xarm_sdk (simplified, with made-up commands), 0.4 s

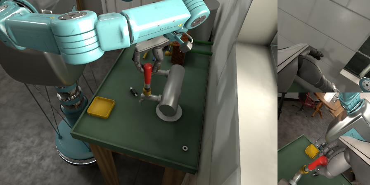R 458 -263 296, 1 1 -100, -98 20 0, 21, tips 15 29 124, 24 64 125, 7 65 125. L 486 -4 551, 36 -86 -35, -92 -38 -1, 96, tips 15 12 123, 21 -106 124, 4 -106 125. Base. Camera 453 -746 704, -4 68 -74, 100 4 -2
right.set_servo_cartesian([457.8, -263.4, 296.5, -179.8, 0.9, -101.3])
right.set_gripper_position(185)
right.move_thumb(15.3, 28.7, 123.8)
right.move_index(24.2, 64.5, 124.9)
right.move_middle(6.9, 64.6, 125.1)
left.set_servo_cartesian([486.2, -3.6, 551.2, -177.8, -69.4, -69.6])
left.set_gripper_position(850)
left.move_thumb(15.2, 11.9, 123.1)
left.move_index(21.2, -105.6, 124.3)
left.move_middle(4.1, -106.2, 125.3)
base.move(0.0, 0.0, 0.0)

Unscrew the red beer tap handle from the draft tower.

right.set_servo_cartesian([457.7, -263.6, 297.6, -180.2, 0.1, -84.1])
right.set_gripper_position(50)
right.move_thumb(16.5, 52.8, 115.4)
right.move_index(22.4, 53.3, 121.2)
right.move_middle(6.0, 52.2, 119.5)
left.set_servo_cartesian([486.1, -3.4, 550.9, -177.9, -69.4, -69.5])
base.move(0.0, 0.1, 0.0)
